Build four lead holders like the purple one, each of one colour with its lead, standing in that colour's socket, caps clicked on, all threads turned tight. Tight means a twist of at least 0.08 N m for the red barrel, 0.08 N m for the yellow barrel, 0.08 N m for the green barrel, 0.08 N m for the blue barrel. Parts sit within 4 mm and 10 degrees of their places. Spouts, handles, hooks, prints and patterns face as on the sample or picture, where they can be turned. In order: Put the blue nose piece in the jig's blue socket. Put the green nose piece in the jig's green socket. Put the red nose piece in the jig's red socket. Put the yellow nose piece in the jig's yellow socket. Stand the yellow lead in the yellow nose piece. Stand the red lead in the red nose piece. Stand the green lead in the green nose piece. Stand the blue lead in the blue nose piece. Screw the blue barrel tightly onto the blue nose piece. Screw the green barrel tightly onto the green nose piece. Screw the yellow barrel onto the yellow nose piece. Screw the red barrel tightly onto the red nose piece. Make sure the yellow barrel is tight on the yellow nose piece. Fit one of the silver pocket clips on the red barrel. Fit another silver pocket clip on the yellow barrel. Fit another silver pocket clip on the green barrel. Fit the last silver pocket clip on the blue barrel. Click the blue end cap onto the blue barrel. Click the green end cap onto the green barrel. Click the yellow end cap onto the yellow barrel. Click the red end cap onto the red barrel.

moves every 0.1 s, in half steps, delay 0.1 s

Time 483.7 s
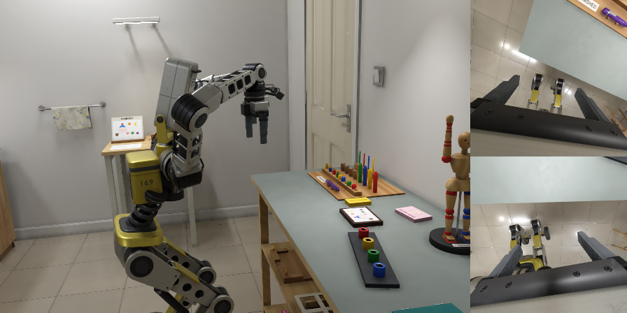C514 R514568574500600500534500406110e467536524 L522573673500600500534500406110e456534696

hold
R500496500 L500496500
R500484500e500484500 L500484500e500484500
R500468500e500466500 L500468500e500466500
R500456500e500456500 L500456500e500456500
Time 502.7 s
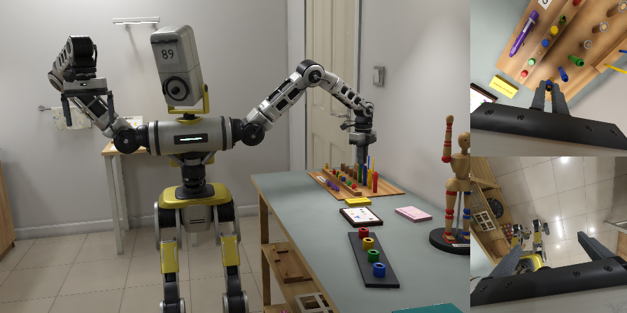C514 R392543537500600500401500487110e353510594 L623611634500600500583500555013e566518612

L490484402499504498500
L479486427498504501500
L476490452498504501500
L475490466
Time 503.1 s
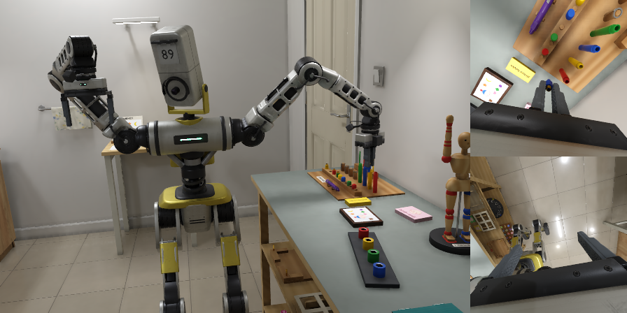C514 R392543537500600500401500487110e353510594 L622608614500600500585500553013e562515601

L471490467498502501500e478478511
L469492469500502503500e478472577
L465490470e479476629
L462486472500502500500e481492635
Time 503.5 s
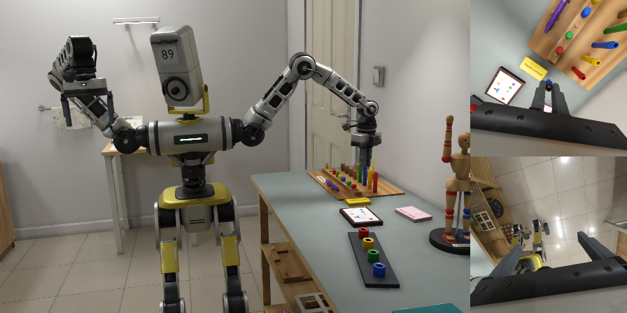C514 R392543537500600500401500487110e353510594 L615606607499600500586501551013e557509606

L458486475500502497500e483504612
L458488477502502499500e487512588
L463490484500502500500e491516567
L475494492e494512543
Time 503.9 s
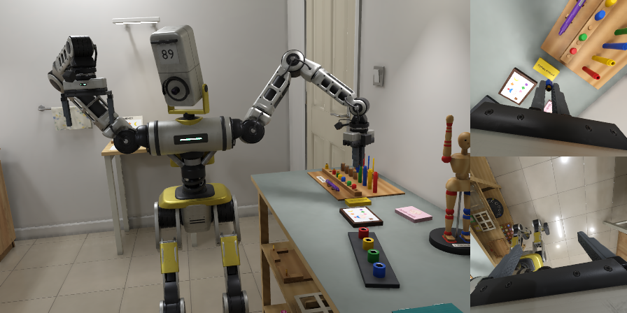C514 R392543537500600500401500487110e353510594 L606603601500600500587500550013e553509631

Le498506517
L497500500
hold
L500500500
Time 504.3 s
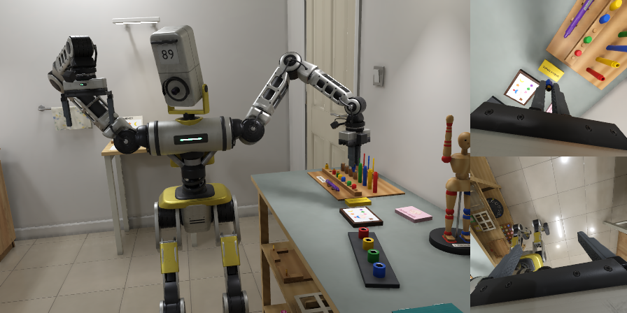C514 R392543537500600500401500487110e353510594 L603602600500600499587500549013e552511636

B506500500
B518500500
B534500500
B546500500
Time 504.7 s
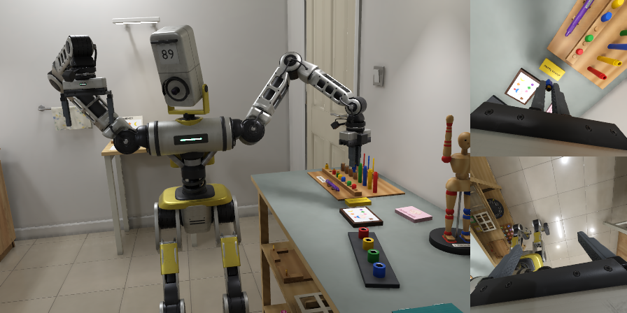C514 R392543535500600499401500487110e354510591 L604602597500600499587501549013e553511633

B554500500
B555500499
B551500499
B541500500
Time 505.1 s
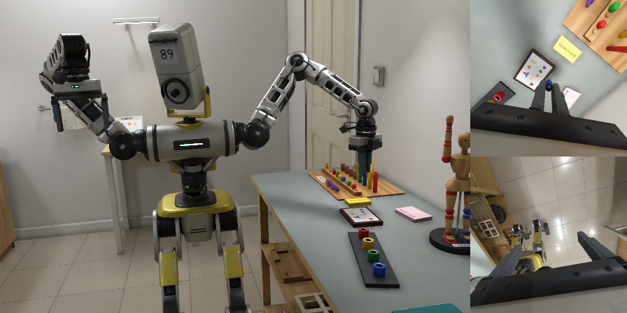C514 R395543512500600500401500487110e356510569 L607602575500600499587500549013e556511611

B528500500
B512500500
hold
hold
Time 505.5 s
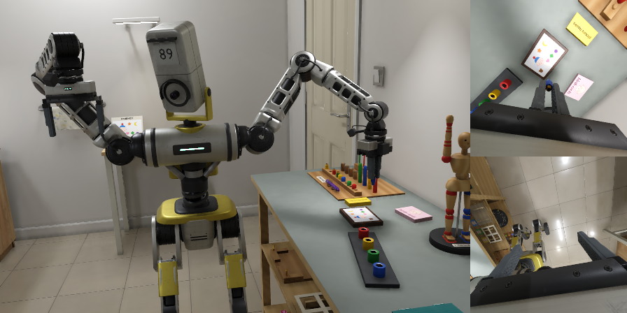C514 R397543498500600500401500487110e358510556 L608602561500600500587500549013e557511598

hold
hold
hold
hold
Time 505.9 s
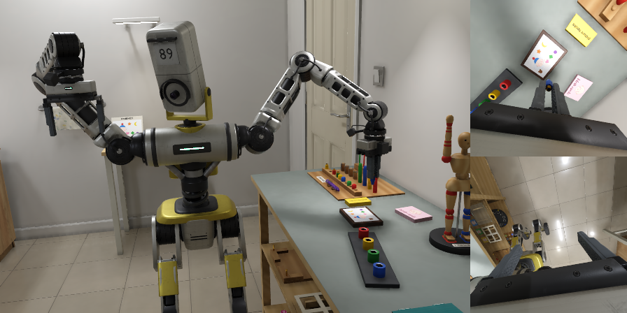C514 R397543500500600500401500487110e358510557 L608602562500600499587501549013e557511599

L499506477e513508497
L501510450500502500500e528518493
L501514422502504499500e544532487
L498516403e556542480
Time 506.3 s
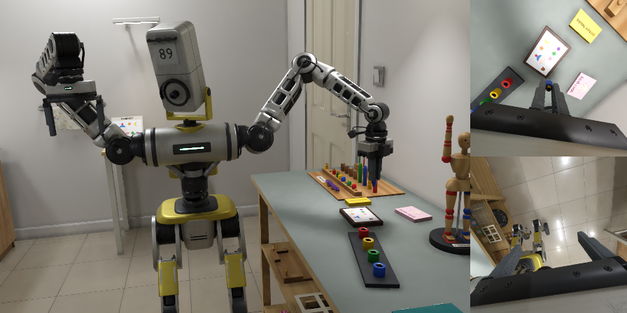C514 R396543500500600500401500487110e358510557 L608603557500600499587501549013e560513598

L492518393500502500500e554538458
L488518391498504501500
L482518390
L478518391499504498500
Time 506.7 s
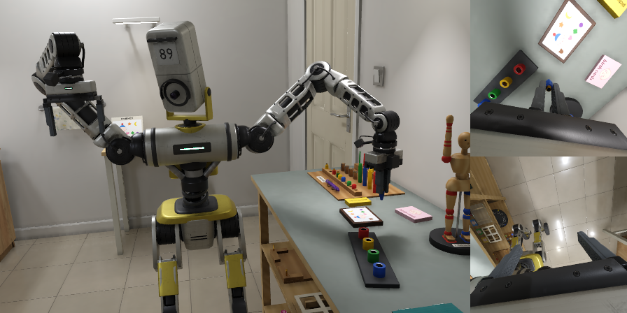C514 R397543500500600500401500487110e358510557 L607607535500600501589500547013e571520589

L474518392499506498500
L469516393
L463516395497504500500e504512414
L459514396
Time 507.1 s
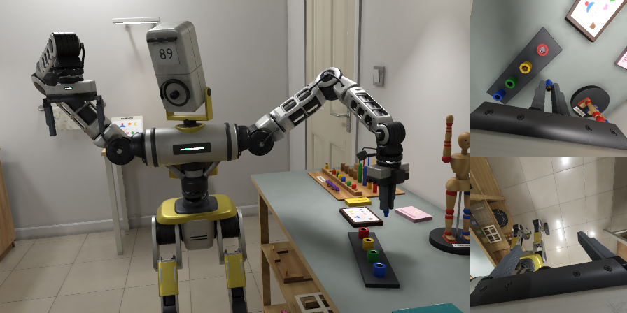C514 R397543500500600500401500487110e358510557 L601611511500600501590500544013e577525572

L455514397500504500500
L452516397500504500500
L452520400497504500500
L454520406497504500500e482528422
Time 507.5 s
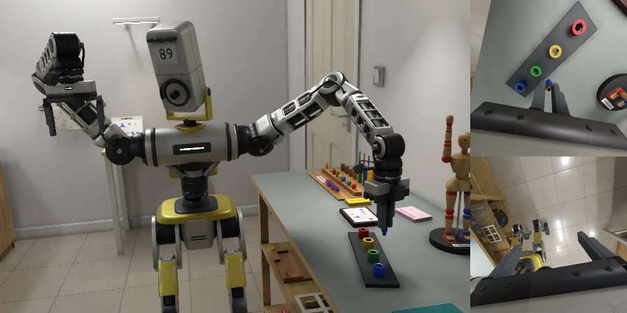C514 R397543500500600500401500487110e358510557 L592614489500600501591500542013e574528551

L463520427e486530439
L477518449500504500500
L486514470
L493510485
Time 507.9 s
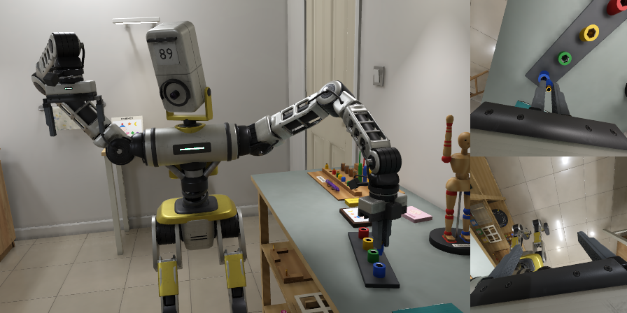C514 R397543500500600500401500487110e358510557 L584619473500600500592500540013e571533537

hold
hold
hold
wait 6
L500518500
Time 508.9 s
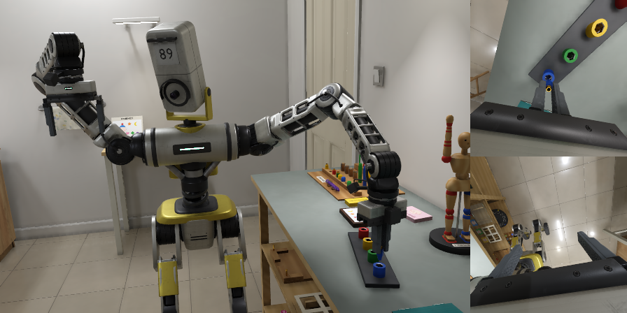C514 R397543500500600500401500487110e358510557 L583620471500600500592500539013e570534535

L500534500498500501500
L500536500
L498528501
L498522501
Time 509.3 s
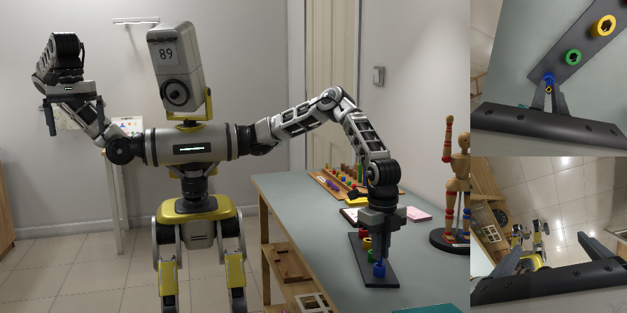C514 R397543500500600500401500487110e358510557 L583625471500600500592501539013e570537534

L500520500
L500514500
hold
hold
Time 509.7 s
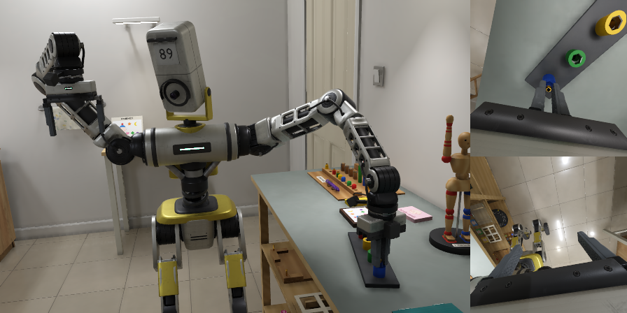C514 R397543500500600500401500487110e358510557 L583629471500600499592500539013e571538533

L500502500500500500511
hold
hold
hold
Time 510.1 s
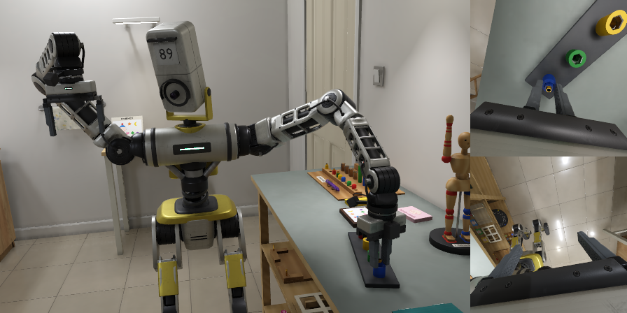C514 R397543500500600500401500487110e358510557 L583629471500600499592500539024e570538533

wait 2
L500480500
L501460504
L507456531500498500500
L515464560502496499500
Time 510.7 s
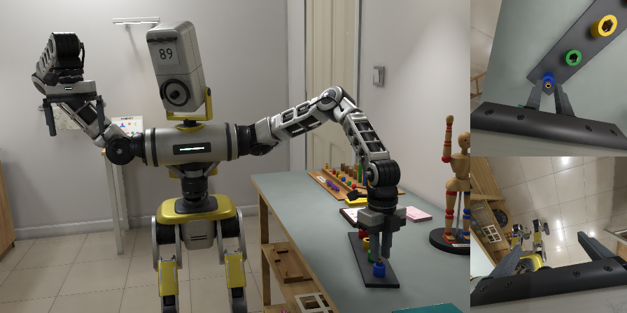C514 R397543500500600500401500487110e358510557 L583624472500600499592500539024e570536535

L524476586502496499500
L527488599500496500500
L527498605500496500500
L528502606501496502500
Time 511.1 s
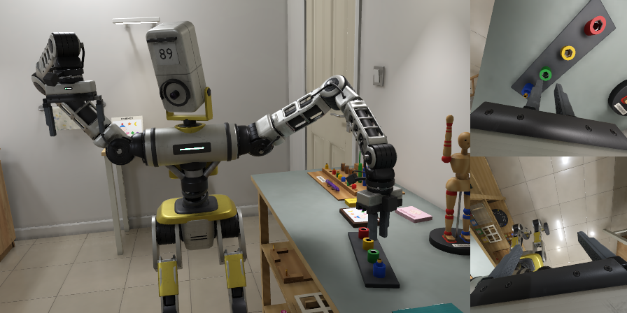C514 R397543500500600500401500487110e358510557 L588619491500600499591500542024e576530551

L528506606501496502500
L529510605502496499500
L529510605502496499500
L531512607503496500500
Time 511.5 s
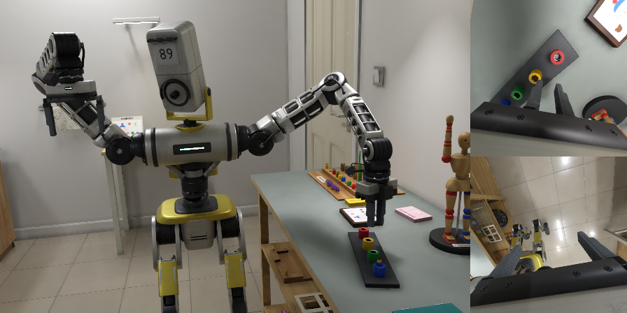C514 R397543500500600500401500487110e358510557 L594621514500600499589500545024e579528572

L532514605503496500500
L534514604502496499500
L534516604500496500500
L534518604500496500500
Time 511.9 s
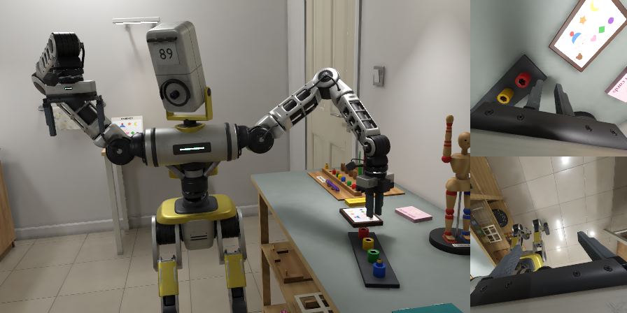C514 R397543500500600500401500487110e358510557 L601624537500600499588500547024e576525587

L534520604502496499500
L532520603502496499500
L529516605503496500500
L525512606503496500500
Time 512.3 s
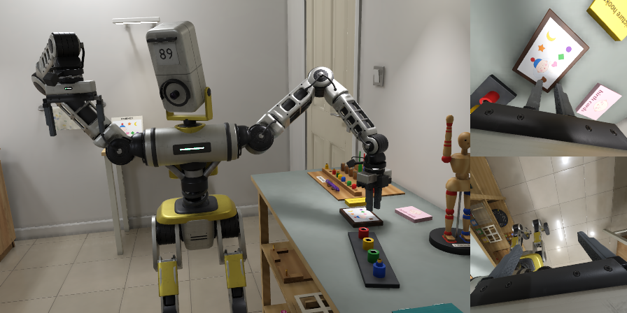C514 R397543500500600500401500487110e358510557 L608628559500600499587500550024e572525597

L521508607500496500500
L518504607500496500500
L514498608502494499500
L509494609
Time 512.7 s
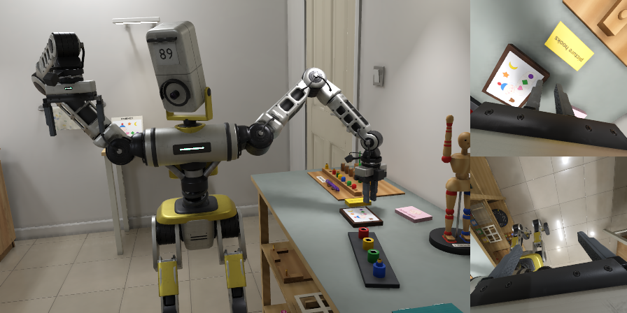C514 R397543500500600500401500487110e358510557 L612630583500600499585500553024e567525608

L504488608500496500500
L498486608501496502500
L495482608501496502500
L492478607500496500500e461500535
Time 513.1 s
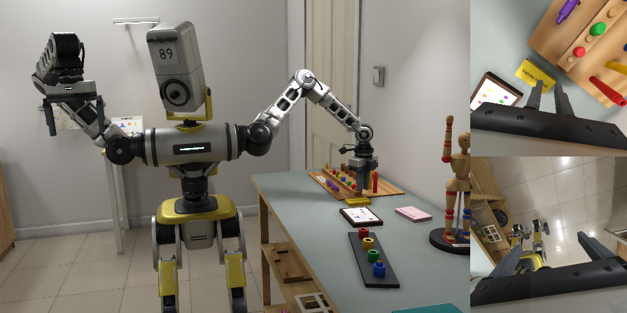C514 R397543500500600500401500487110e358510557 L613627606500600500583500555024e560526618

L488474605500496500500e479478499
L487472604502496499500e496466473
L487470604e501474473
L485472605500498500500e500492490
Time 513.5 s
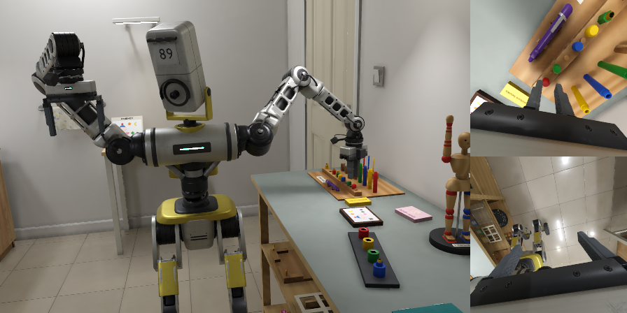C514 R397543500500600500401500487110e358510557 L610622629500600500582500558024e554523619

L485476605500496500500e499506508
L485484605e498518520
L484496601501496502500e505528522
L485508592501496502500e507538528
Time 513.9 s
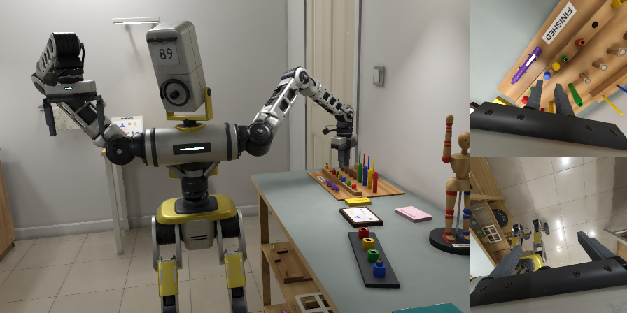C514 R397543500500600500401500487110e358510557 L607617653500600499580500560024e554524620

L491522564e505536525
L495530535502498499500
L497520513
L500506503
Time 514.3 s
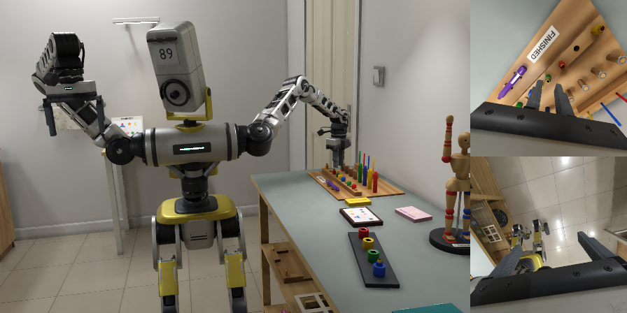C514 R397543500500600500401500487110e358510557 L605622664500600500579500561024e555531626

hold
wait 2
L499520498
L497538497
L499540498
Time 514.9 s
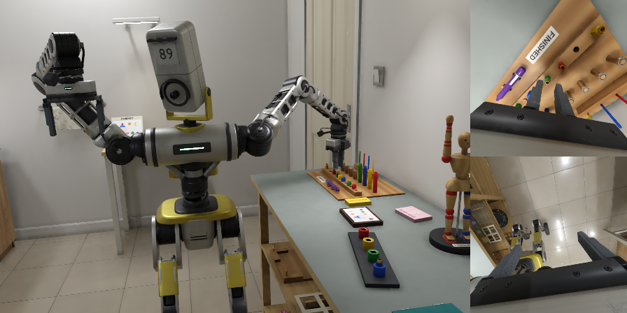C514 R396543500500600500401500487110e358510557 L605623665501600500579499562024e555532626

L500530500
L500516500
hold
L500500500
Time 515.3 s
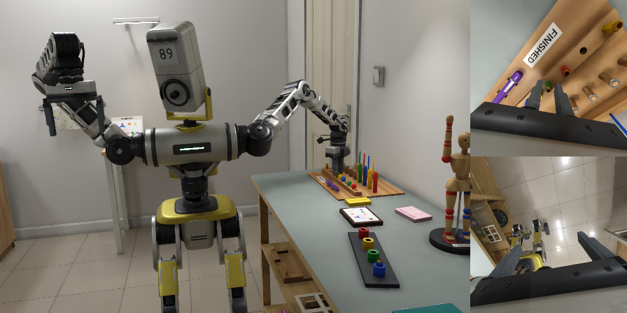C514 R397543500500600500401500487110e358510557 L605630664500600500579500562024e556536628

L500500500501500502476
hold
hold
hold
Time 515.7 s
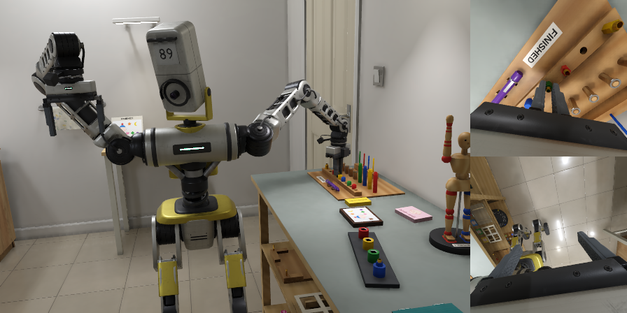C514 R397543500500600500401500487110e358510557 L605630664500600501579500562013e557536627

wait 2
L500478500
L503456495
L517446470497504500500
L536452442497506500500
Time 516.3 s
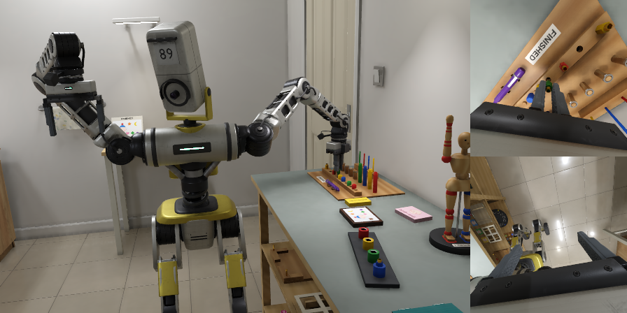C514 R396543500500600500401500487110e358510557 L606624663500600501579500561013e556533626

L547478422500506500500
L552504408500504500500
L547516399500504500500
L537516394500506500500
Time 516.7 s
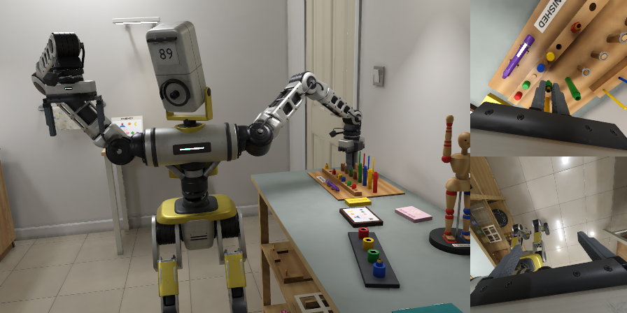C514 R397543500500600500401500487110e358510557 L616620645500600500581500558013e561528618

L524514390500506500500
L517512388500504500500
L511508387498504501500
L505506387497504500500
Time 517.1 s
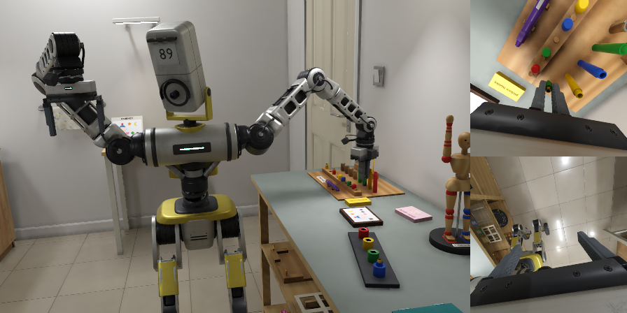C514 R397543500500600500401500487110e358510557 L621623621500600501584500555013e566524607

L501506388499504498500e511480444
L498504388500504500500e512482439
L497504386
L495504387498504501500
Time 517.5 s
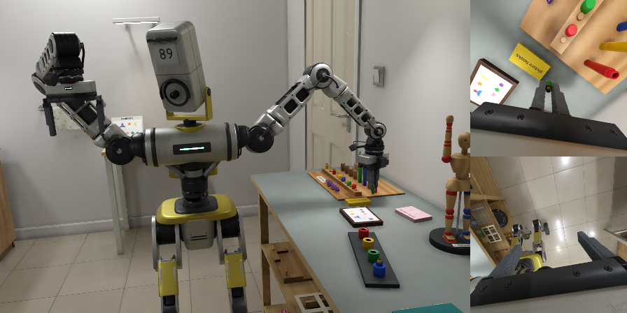C514 R397543500500600500401500487110e358510557 L621624597500600501585500552013e569520595

L494502389
L491500388499504498500
L488500388499504498500
L486500388500504500500
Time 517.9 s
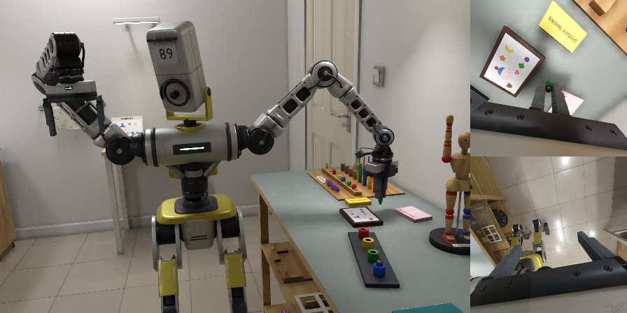C514 R397543500500600500401500487110e358510557 L619625572500600501587500550013e570518582

L483498387498504501500
L478496388498504501500e493496438
L474494389499504498500
L470494390500504500500e491498448
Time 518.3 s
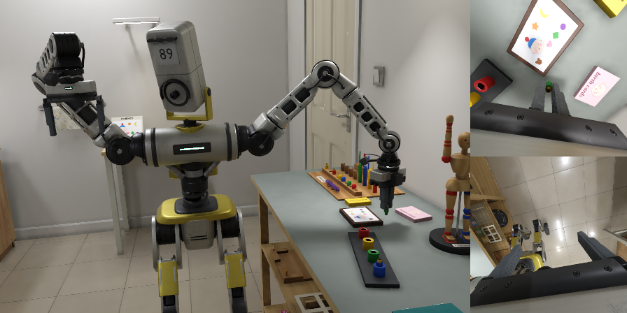C514 R397543500500600500401500487110e358510557 L615625548500600501588500547013e570517569

L465492394498504501500e496502467
L461490395498506501500e499504480
L453486399500506500500e500506484
L447484401500504500500e501506486
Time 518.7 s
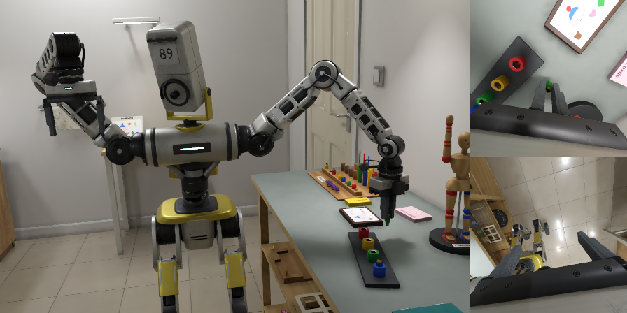C514 R397543500500600500401500487110e358510557 L607623524499600501590500544013e569517560

L443484405497504500500e503508482
L441484406e505512478
L440486407500502500500e508520475
L443490412500504500500e510526471
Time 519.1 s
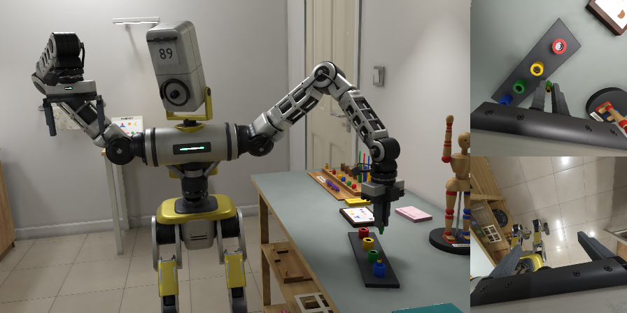C514 R397543500500600500401500487110e358510557 L594619504500600500591500542013e569519555

L456496430e508524472
L469502453498502501500e509522480
L481508474498502501500e510518490
L491508486e509514495
